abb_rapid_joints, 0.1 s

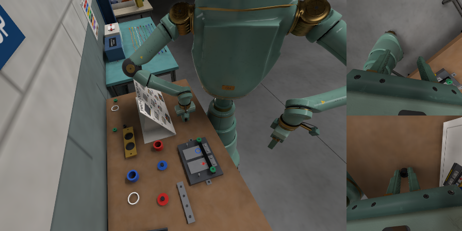R joints 55 48 -121 122 51 -74 87, 185 -215 22, 0 0 -100, 50 -86 0, 18. L joints 54 53 -82 118 90 -98 153, 337 225 142, -1 0 -100, 84 -54 0, 66. Torso joints 511. Base. Camera 802 -66 806, -61 -23 -76, -24 97 -10
T_ROB_R: MoveAbsJ [54.7,48.5,-121.1,122.3,51.5,-73.8,87.4], vmax, fine, tool0;
T_ROB_R: g_MoveTo 18.2;
T_ROB_L: MoveAbsJ [54.1,52.9,-81.6,118.2,90.2,-98.0,153.3], vmax, fine, tool0;
T_ROB_L: g_MoveTo 65.7;
Set_torso [511.1];
Set_base [0.0,0.0,0.0];

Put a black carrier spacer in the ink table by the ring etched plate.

T_ROB_R: MoveAbsJ [58.0,49.4,-120.1,125.7,56.2,-76.8,87.3], vmax, fine, tool0;
T_ROB_R: g_MoveTo 0.1;
T_ROB_L: MoveAbsJ [54.1,52.9,-81.6,118.2,90.2,-98.0,153.2], vmax, fine, tool0;
